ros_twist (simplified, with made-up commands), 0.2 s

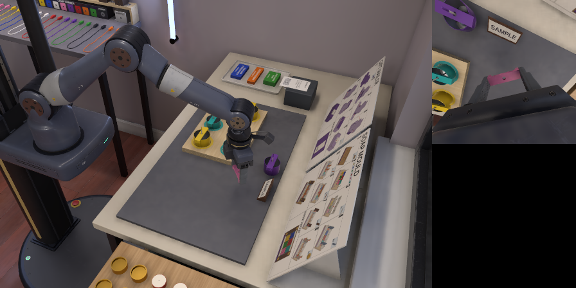R 663 98 104, 2 1 -100, 63 -78 0, 65. Base. Camera 921 -698 971, -29 68 -67, 92 39 0

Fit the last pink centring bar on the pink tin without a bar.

twist: {linear: {x: -0.073, y: 0.218, z: 0.033}, angular: {x: -0.03, y: -0.01, z: -0.53}}
gripper: {position: 0.060}
cmd_vel: {linear: {x: 0.000, y: 0.000}, angular: {z: 0.00}}
